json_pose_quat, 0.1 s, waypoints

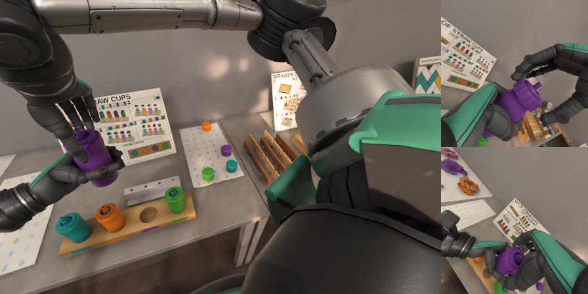R 414 -43 398, -1 3 -100, 99 -11 -1, 67, tips 15 6 124, 21 87 126, 4 88 125, -12 88 122, -28 89 109. L 402 -82 334, -51 -86 -6, -86 51 2, 12, tips 15 -27 122, 21 -58 123, 5 -49 122, -12 -55 120, -28 -71 109. Base. Head -44 42. Camera 66 -58 613, 52 -52 -68, -70 -72 1
{"right": {"position": [0.414, -0.043, 0.398], "rotation": [0.014, -0.743, -0.669, -0.009], "gripper": 0.067, "thumb": [0.015, 0.006, 0.124], "index": [0.021, 0.087, 0.126], "middle": [0.004, 0.088, 0.125], "ring": [-0.012, 0.088, 0.122], "little": [-0.028, 0.089, 0.109]}, "left": {"position": [0.402, -0.082, 0.334], "rotation": [0.599, 0.365, -0.628, 0.336], "gripper": 0.012, "thumb": [0.015, -0.027, 0.122], "index": [0.021, -0.058, 0.123], "middle": [0.005, -0.049, 0.122], "ring": [-0.012, -0.055, 0.120], "little": [-0.028, -0.071, 0.109]}, "base": [0.000, 0.000, 0.000], "head": [-0.773, 0.741]}

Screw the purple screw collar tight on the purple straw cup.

{"right": {"position": [0.413, -0.045, 0.398], "rotation": [0.012, -0.585, -0.811, -0.015], "thumb": [0.014, 0.005, 0.124], "index": [0.021, 0.088, 0.126]}, "left": {"position": [0.399, -0.079, 0.334], "rotation": [0.617, 0.332, -0.647, 0.301], "gripper": 0.000, "thumb": [0.017, -0.053, 0.115], "index": [0.021, -0.047, 0.120], "middle": [0.004, -0.046, 0.121], "ring": [-0.012, -0.052, 0.119], "little": [-0.027, -0.070, 0.109]}, "head": [-0.756, 0.741]}
